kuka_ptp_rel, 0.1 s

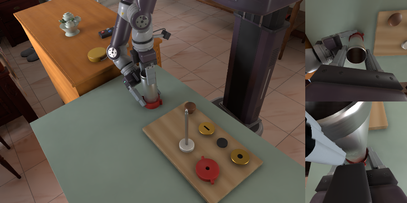R joints -12 97 7 45 -115 -57 39, 486 77 806, -18 74 -64, 97 23 -1, 67. L joints -14 50 20 83 0 25 6, 485 84 920, 1 0 -100, 13 99 0, 54. Torso joints 829. Base. Camera 739 698 1452, -27 -65 -71, -87 48 -11

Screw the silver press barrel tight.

R: GRIP(57.6)
L: PTP_REL {A1 0.01, A2 -0.02, A3 0.09, A4 -0.12, A5 0.39, A6 0.02, A7 -13.14}
L: GRIP(48.5)
